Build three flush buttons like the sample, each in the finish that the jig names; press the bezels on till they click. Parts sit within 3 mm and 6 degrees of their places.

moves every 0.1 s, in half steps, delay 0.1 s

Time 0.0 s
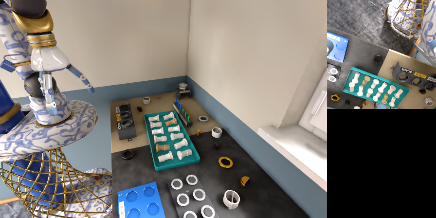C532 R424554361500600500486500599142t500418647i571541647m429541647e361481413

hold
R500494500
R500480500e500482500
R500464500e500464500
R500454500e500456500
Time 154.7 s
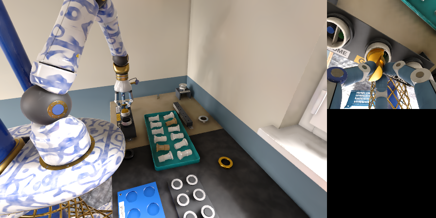C532 R446610440493599492529495404011t500483647i510506646m490506646e449486391

R503506486515504496500m507489494e477480484
R501510485515506496500e479484488
R501512489511504496500e487492496
R502512492505502498500e492498503
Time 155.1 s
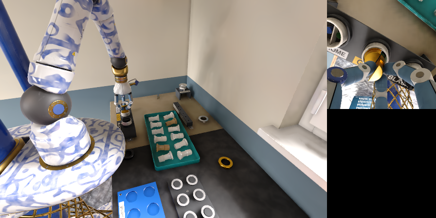C532 R447611438495600501526502404011t500483647i510506646m490506646e446483389

R501512494e495504506
R501508498e497504505
hold
R500500500
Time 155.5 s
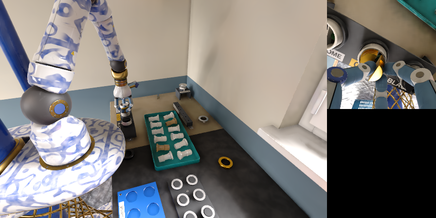C532 R447614437496600503526504403011t500483647i510506646m490506646e445483389

hold
Rt500513494i494493496m506493496
Rt500504498i498497499m502497499
Rt500499500i501500500m499500500
Rt500499500i501500500m499500500
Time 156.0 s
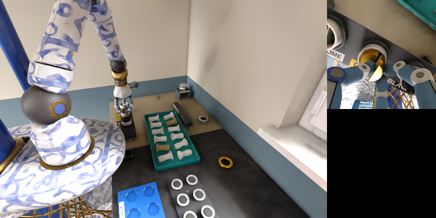C532 R447614437496600503526504403012t500482647i511506646m489506646e445483389

Rt500499500i502501500m498501500
Rt500498500i502501500m498501500
Rt500497500i504502500m496502500
Rt500497500
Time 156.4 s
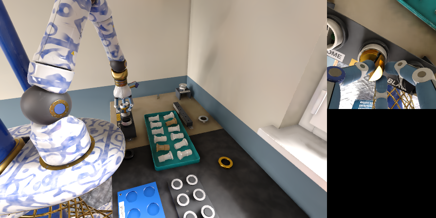C532 R447614437496600503526504403017t500480647i513507646m487507646e445483389

Rt500499500i504502500m496502500
Rt500501499i503502500m497502500
hold
hold
hold
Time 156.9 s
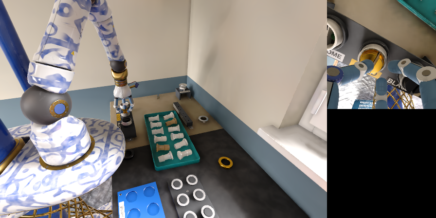C532 R447614437496600503526504403025t500479646i517510646m483510646e445483389

R500482500t500497500i504502500m496502500
R502464501500498500500e481482480
R509456504500480500500
R516456512501460498500
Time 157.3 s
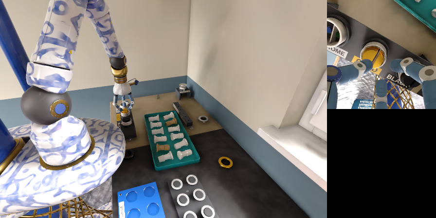C532 R448609438496600504528504404031t500476646i520512646m480512646e443481387

R525468517502442496500
R530484521502430496500
R532494525501422498500
R532496525501422498500
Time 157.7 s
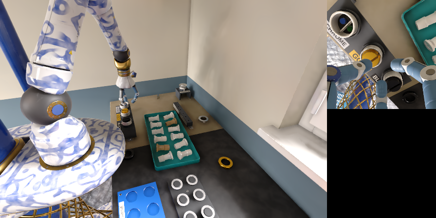C532 R453603442497600503568504427032t500476646i521512646m479512646e446480384

R531498522502422496500
R531500522502422496500
R531500522502424496500
R533500523501424498500
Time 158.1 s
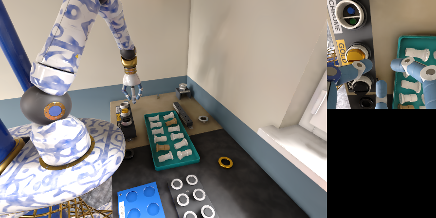C532 R460603447498600502598503478032t500476646i521512646m479512646e453484385

R531498524501422498500e544524501
R532498525501422498500
R533500523502422496500
R531500524502422496500
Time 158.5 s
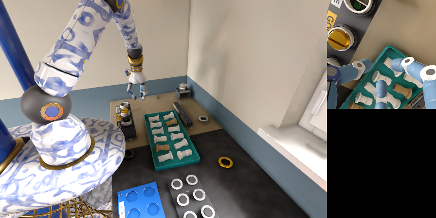C532 R467603452498600501593501536032t500476646i521512646m479512646e462489386

R531498524501424498500
R531498524501424498500
R533500523501422498500
R531500522501422498500
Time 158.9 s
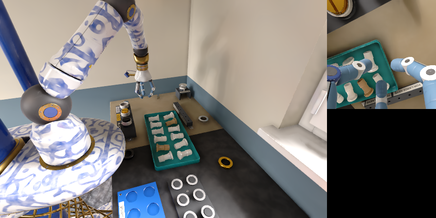C532 R474603457499600501557500582032t500476646i521512646m479512646e469495387

R532502525499424497500e533538505
R532506525499424497500
R531514522501426498500
R526522520501432498500
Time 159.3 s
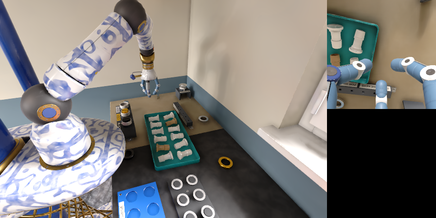C532 R481604462499600500502500600032t500476646i521512646m479512646e476504388

R519530516499450497500
R513536511500470500500
R505526503500486500500
R502512501
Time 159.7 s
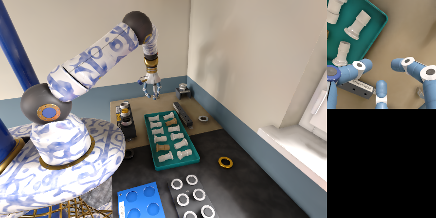C532 R485611465500600500470500595032t500476646i521512646m479512646e480512391

R500504500
hold
hold
hold
B500502500
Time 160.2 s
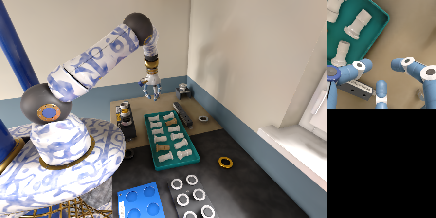C532 R485612465500600500469500595032t500476646i521512646m479512646e481513392

B500508500
B499516500
B498524500
B498531500
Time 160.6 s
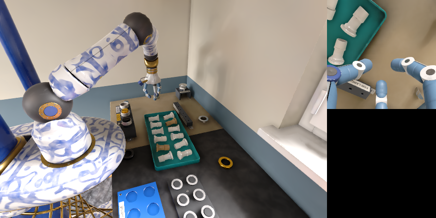C532 R485612468500600500469500595032t500476646i521512646m479512646e480513395

B498536501
B498540501
B498542500
B498542500
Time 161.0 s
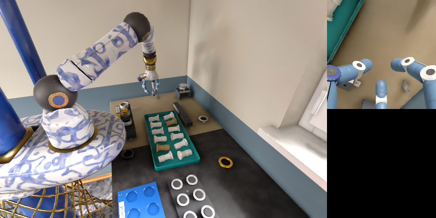C532 R482612484500600500469500595032t500476646i521512646m479512646e477513410

B498540500
B498536501
B498531501
B499525500
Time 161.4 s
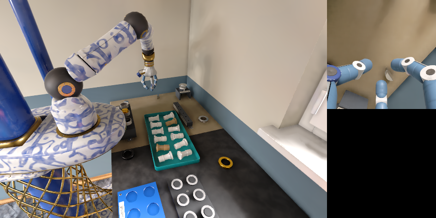C532 R478612501500600500469500595032t500476646i521512646m479512646e474513428

B499518500
B500510500
hold
hold
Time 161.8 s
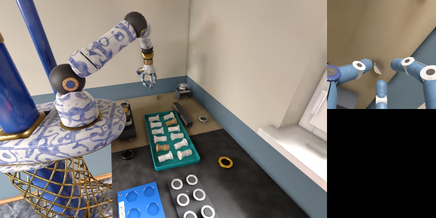C532 R477612510500600500469501595032t500476646i521512646m479512646e473513436

hold
hold
R515492510
R533490523
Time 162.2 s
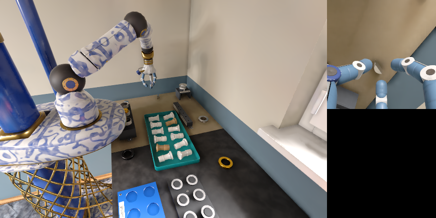C532 R477612509500600500469500595032t500476646i521512646m479512646e473513436

R550508538
R560532545
R544552533
R520558514
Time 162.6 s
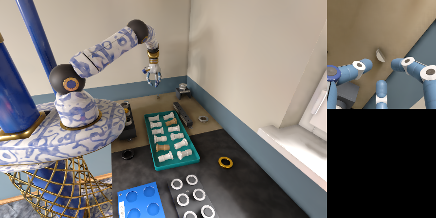C532 R487614516500600499469501595032t500476646i521512646m479512646e473522441

R505542504503500499500
R502520501
hold
hold
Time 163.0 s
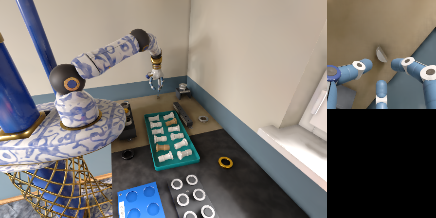C532 R489623518500600500469500595032t500476646i521512646m479512646e474529444

hold
R501512498
R502526496500498500500
R501536498
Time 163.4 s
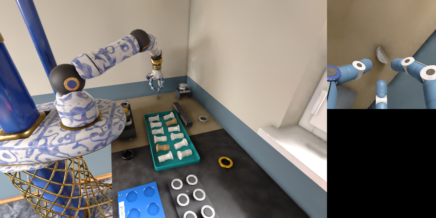C532 R490625518500600500469500595032t500476646i521512646m479512646e474529444

R501540498500498500500
R500536500
R498528499
R500518500
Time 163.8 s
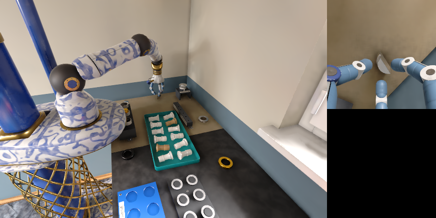C532 R490633518500600500467500595032t500476646i521512646m479512646e474534445

R500510500
R500504500
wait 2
Rt500502500i498499500m502499500
Rt500504500i496498500m504498500
hold
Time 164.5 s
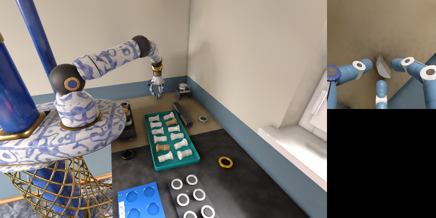C532 R490635518500600500467500595032t500476646i521512646m479512646e474536446

Rt500504500i496498500m504498500
Rt500504500i496498500m504498500
Rt500504500i496498500m504498500
Rt500504500i496498500m504498500
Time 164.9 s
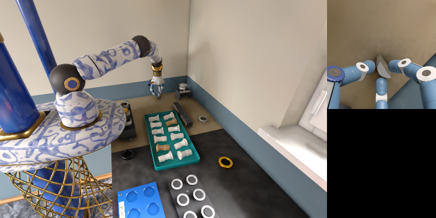C532 R490635518500600500467500595022t500481646i516510646m484510646e474536446

Rt500504500i496498500m504498500
Rt500504500i496498500m504497500
Rt500502500i500499500m502499500
Rt500504498i494496497m506497497
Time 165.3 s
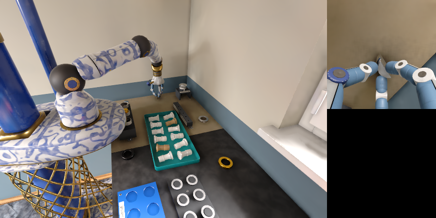C532 R490635518500600500467500595014t500486647i513508647m487508647e474536446

Rt500508496i488493493m512494493
R500498500t500512493i483490489m516491489
R500482500t500511494m515492491
R498460499i484491490m514494492e503478490
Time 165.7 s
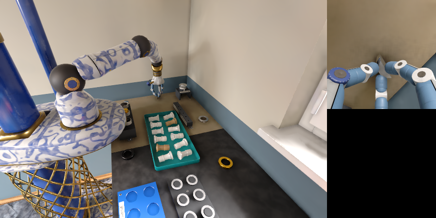C532 R490635518500600500467500595010t500487646i512507646m489506645e474536446

R499432497t500509495m513497493e503462486
R497408496e498446481
R487394485500508500500i484490490e494426471
R472390466500516500500e492410458
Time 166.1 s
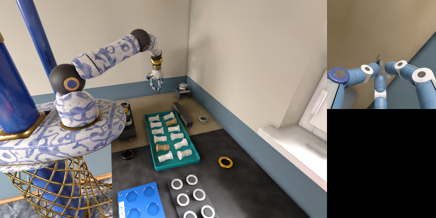C532 R490621518500600500468500595009t500488645i512507646m490504645e474527443

R454412439498530499500i485490490m514498493e487400445
R433438418497542501500
R422468406499548502500
R418488399499552502500
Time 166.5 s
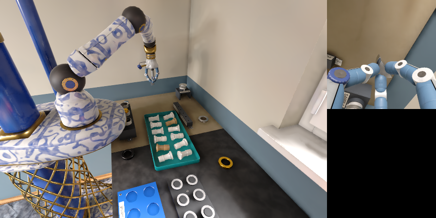C532 R480602506501600501488499599009t500488645i513507646m490505645e471505431

R417498397499552502500i483490490m513498494
R417502397498552504500
R417504397498554504500
R418506399496554503500
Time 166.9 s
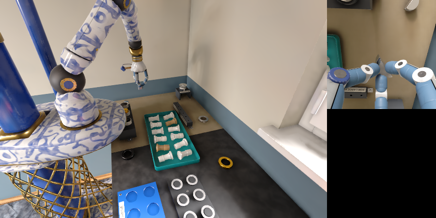C532 R462600484501600501527498596009t500489645i513507646m490505645e460487419

R422512404496550503500
R431520415499544502500
R450528438499532502500
R469534463499520502500t501508496i483489489m513498494
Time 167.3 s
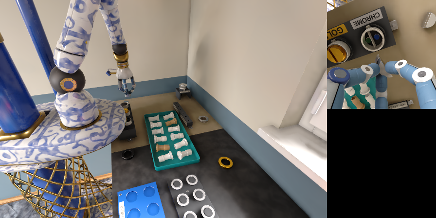C532 R446602464501600501560499580009t500489645i513507646m490505645e445476412

R486526484499510502500
R495514496
hold
hold
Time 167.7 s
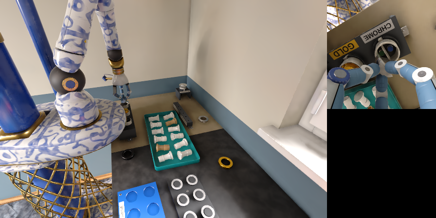C532 R442608459501600500567499574009t500489645i513507646m491506645e443476414

hold
R499498497507504504500t501508496i482490488m512499494
R499498497515508505500
R498498495522510506500
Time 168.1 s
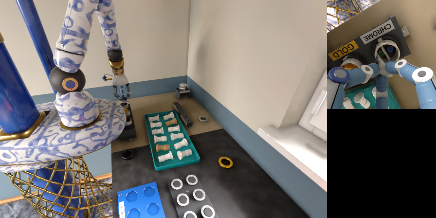C532 R441608459499600502568499573009t500489645i513507646m491506645e444476414

R496496494523510507500t501507497i481490488m512499495
R497498496517508506500
R498500499509504504500
R500500500
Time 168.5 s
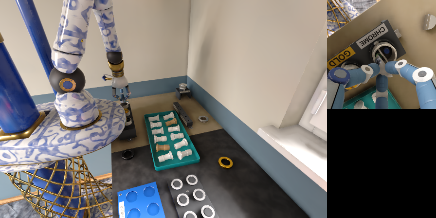C532 R441607459496598517573491567009t500489645i513507646m491506645e443474408

hold
hold
hold
R500504500501498498500
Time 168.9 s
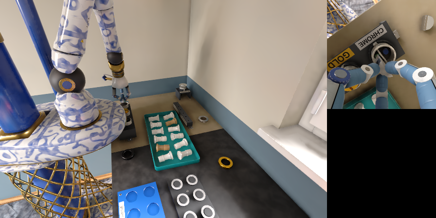C532 R441607459495598519574491567009t500489645i513507646m491506645e443474407

R498508499499496497500
R498510499499496497500t501507496i480489487m511499495
R500512500t501507497
R500512500t501507497
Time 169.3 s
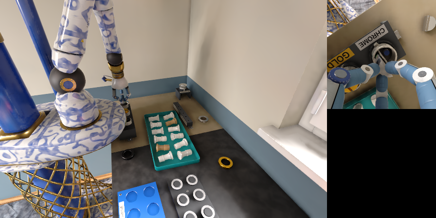C532 R441609459496598518572490569009t500489645i513507646m491506645e443474409

R500512500t501506497
R500510500t501507496
R500510500t501507496
R500510500t502506497
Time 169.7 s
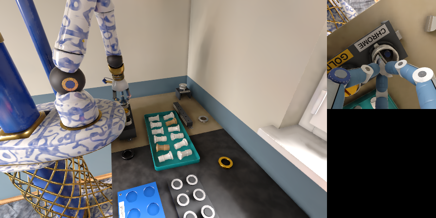C532 R441612459496598518572490569009t500489645i513507646m491506645e443475413

R501508498t501506497i480490487
R501508498t501506497m511500495
R500510500t501506497
R500508500t501506497
